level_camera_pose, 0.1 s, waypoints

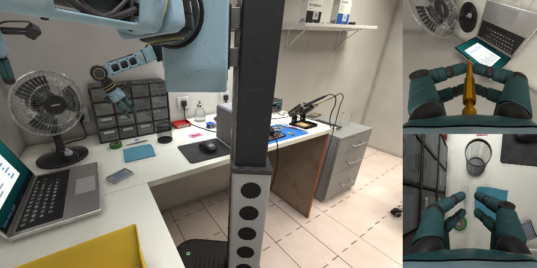R -353 284 967, 41 88 24, 51 -1 -86, 14, tips 19 -15 131, 19 15 131, -19 15 131, -19 -15 131. L -442 44 448, -50 72 48, 52 69 -50, 4, tips 19 10 109, 19 -11 109, -19 -6 107, -19 6 107. Base. Camera 1214, -1 39 92, 100 2 0
R412571492541588524551499414014t500500500i500500500m500500500r500500500 L389511362450572548552569450004t500500500i500500500m500500500r500500500 B500500500

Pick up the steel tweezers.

R411581493538589525552501415013 L390511362450572548552569450000t500494496i501509493m500505496r500495497 B500500501
